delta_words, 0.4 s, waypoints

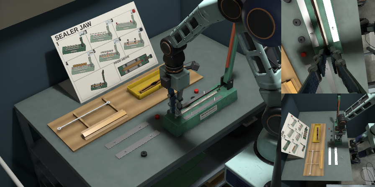R 48 1055 1248, 0 100 0, 62 0 -78, 13. Base. Camera 1151, -5 61 79, 100 8 0

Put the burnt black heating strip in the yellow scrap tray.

R left 9 up 46 away 14 tipaway 0 close 7 B500500500
